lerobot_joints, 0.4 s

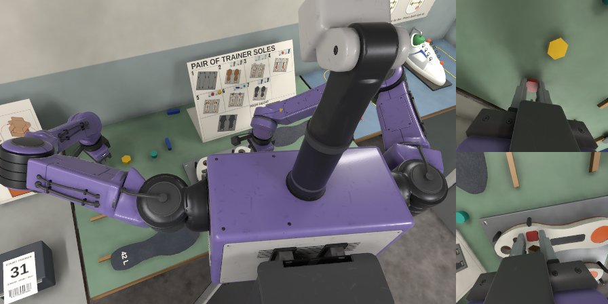R joints 99 15 54 101 76 64 -43, 421 -27 49, 0 0 -100, -95 -31 0, 30. L joints 108 73 36 87 -64 -63 -21, 450 507 24, 0 0 -100, -72 -69 0, 23. Torso joints 823. Base. Camera -231 190 968, 60 -10 -79, -10 -99 5
{"right_j1.pos": 99.4, "right_j2.pos": 14.8, "right_j3.pos": 53.6, "right_j4.pos": 101.2, "right_j5.pos": 76.0, "right_j6.pos": 64.3, "right_j7.pos": -43.4, "right_grip.pos": 32, "left_j1.pos": 107.8, "left_j2.pos": 72.6, "left_j3.pos": 36.1, "left_j4.pos": 86.5, "left_j5.pos": -64.0, "left_j6.pos": -62.8, "left_j7.pos": -20.9, "left_grip.pos": 24, "t1.pos": 822.7, "forward.pos": 0.0, "left.pos": 0.0, "turn_left.pos": 0.0}

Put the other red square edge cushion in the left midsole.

{"right_j1.pos": 105.6, "right_j2.pos": 22.2, "right_j3.pos": 52.0, "right_j4.pos": 113.1, "right_j5.pos": 73.9, "right_j6.pos": 64.8, "right_j7.pos": -41.1, "right_grip.pos": 32, "left_j1.pos": 119.4, "left_j2.pos": 79.2, "left_j3.pos": 35.2, "left_j4.pos": 97.8, "left_j5.pos": -67.1, "left_j6.pos": -74.9, "left_j7.pos": -11.8, "left_grip.pos": 0, "t1.pos": 822.7, "forward.pos": 0.0, "left.pos": 0.0, "turn_left.pos": 0.0}
